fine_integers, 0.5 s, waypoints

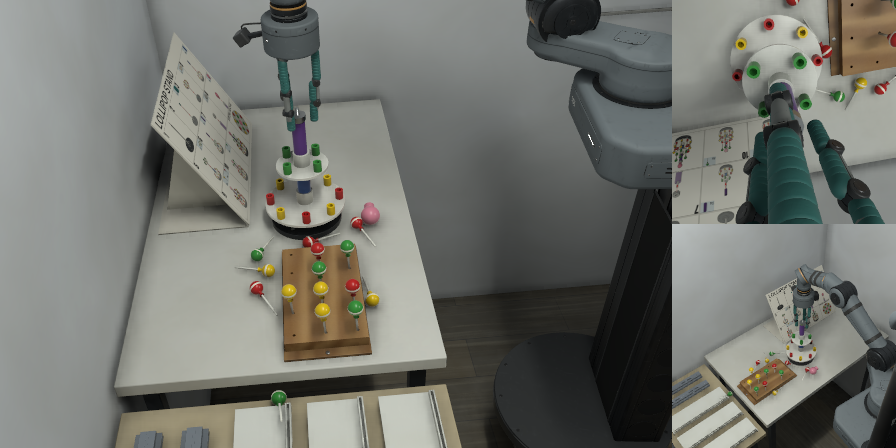R 664 -47 249, 0 -1 -100, -64 77 -1, 45. Base. Camera 512 1086 906, 6 -77 -63, -100 -4 -4
66404,-4722,24949,-10667,29546,-166,4544,0,0,0

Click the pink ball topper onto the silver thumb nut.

66186,-4734,27563,-10046,29741,39,5149,-2,3,4
